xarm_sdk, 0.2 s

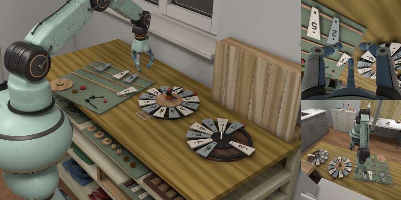R 616 196 107, 1 0 -100, 13 -99 0, 50, tips 0 -33 146, 29 16 146, -29 17 147. Base. Camera -423 -1251 974, 52 69 -51, 80 -60 0
arm.set_servo_cartesian([616.1, 196.0, 106.8, -179.9, -0.8, 7.6])
arm.set_gripper_position(299)
arm.move_thumb(0.0, -32.8, 146.5)
arm.move_index(28.5, 16.4, 146.2)
arm.move_middle(-28.6, 16.8, 146.6)
base.move(0.0, 0.0, 0.0)

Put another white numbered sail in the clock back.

arm.set_servo_cartesian([594.9, 241.1, 102.8, -179.6, -0.4, -1.4])
arm.set_gripper_position(298)
arm.move_thumb(0.0, -32.9, 146.5)
arm.move_index(28.1, 16.2, 146.2)
arm.move_middle(-28.4, 16.8, 146.6)
base.move(0.0, -0.1, 0.0)
